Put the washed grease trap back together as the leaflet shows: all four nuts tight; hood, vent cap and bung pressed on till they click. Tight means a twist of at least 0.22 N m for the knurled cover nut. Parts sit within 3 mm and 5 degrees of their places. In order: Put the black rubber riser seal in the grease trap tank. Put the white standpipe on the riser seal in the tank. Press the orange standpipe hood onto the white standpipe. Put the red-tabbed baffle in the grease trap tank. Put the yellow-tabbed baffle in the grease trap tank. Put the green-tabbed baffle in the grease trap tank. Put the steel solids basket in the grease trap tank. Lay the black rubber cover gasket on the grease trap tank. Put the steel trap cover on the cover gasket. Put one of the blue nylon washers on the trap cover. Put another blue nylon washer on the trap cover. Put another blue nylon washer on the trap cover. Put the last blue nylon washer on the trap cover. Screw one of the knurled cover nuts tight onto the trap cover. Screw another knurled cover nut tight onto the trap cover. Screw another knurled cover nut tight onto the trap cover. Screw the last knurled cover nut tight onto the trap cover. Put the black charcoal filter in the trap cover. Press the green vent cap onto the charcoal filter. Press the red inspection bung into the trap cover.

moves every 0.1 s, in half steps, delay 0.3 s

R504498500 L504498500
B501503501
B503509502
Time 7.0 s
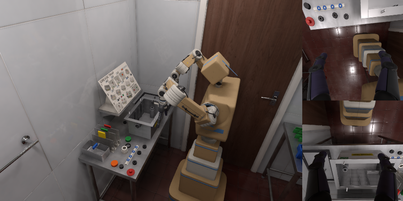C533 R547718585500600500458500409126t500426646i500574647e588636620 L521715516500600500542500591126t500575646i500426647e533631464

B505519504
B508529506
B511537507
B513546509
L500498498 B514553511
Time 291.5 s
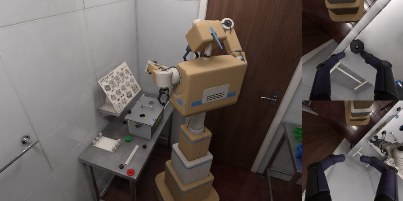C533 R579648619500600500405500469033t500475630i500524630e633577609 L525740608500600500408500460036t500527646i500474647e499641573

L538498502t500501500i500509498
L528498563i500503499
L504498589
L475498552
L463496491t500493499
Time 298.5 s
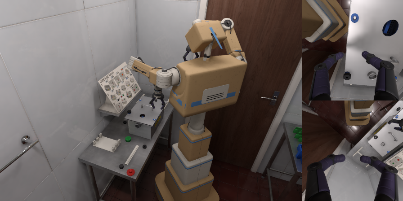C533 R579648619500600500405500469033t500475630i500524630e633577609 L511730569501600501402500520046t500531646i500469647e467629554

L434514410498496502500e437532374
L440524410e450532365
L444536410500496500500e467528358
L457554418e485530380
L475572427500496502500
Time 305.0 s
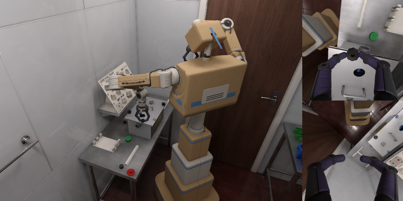C533 R579648619500600500405500469033t500475630i500524630e633577609 L485731543501600501401501512027t500523646i500479646e448635515

L511458597
L514460592
L513466574e531464559
L509474551e524466542
L506484527
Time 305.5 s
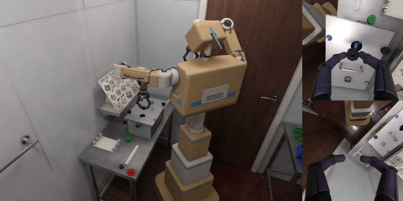C533 R579648619500600500405500469033t500475630i500524630e633577609 L486720569500600500401501512027t500523646i500479646e454627536

L505492509
hold
hold
hold
B503500500
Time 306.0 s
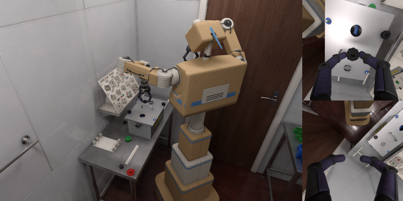C533 R579648619500600500405500469033t500475630i500524630e633577609 L488716578500600500401501512027t500523646i500479646e458622541

B511499500
B521498499
B528498499
B532498499
B533498499
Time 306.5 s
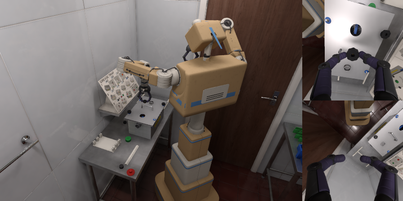C533 R578647620500600500405500469033t500475630i500524630e631577614 L487716580500600500401500512027t500523646i500479646e456622546

B530498499
B523498500
B513499500
hold
hold
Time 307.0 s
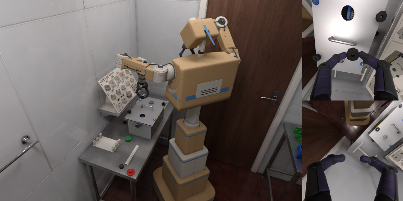C533 R573648637500600500405500469033t500475630i500524630e627577628 L482716597501600500401501513027t500523646i500479646e451622560

hold
hold
hold
L502498502
hold
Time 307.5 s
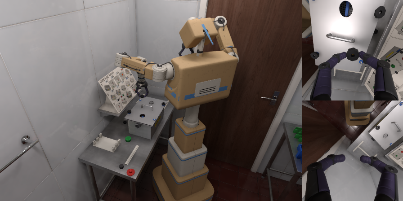C533 R573647638500600500405500469033t500475630i500524630e626577629 L481716598500600500401500513027t500523646i500479646e451622561

hold
L503492506500492500500
L502492520500482500500
L499500534500472500500
L496510542500466500500
